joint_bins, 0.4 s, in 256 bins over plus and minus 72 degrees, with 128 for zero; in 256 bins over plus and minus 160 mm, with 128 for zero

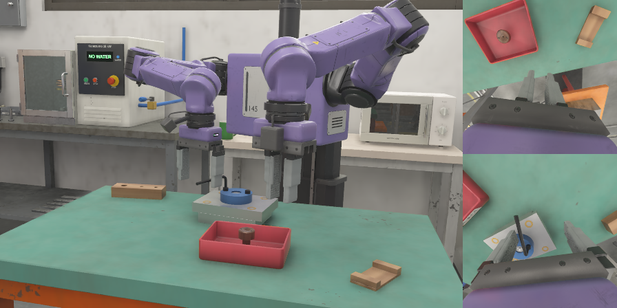R joints 98 14 79 92 -52 -97 -73, 456 31 99, 0 0 -100, 0 -100 0, 94. L joints 127 36 33 71 -25 -86 38, 600 350 152, 0 0 -100, 0 100 0, 24. Torso joints 723. Base. Camera 1257 769 360, -77 -62 -18, -63 78 2

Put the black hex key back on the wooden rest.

130 119 128 131 132 129 140 255 128 128 128 128 128 127 128 65 126 128 128 128
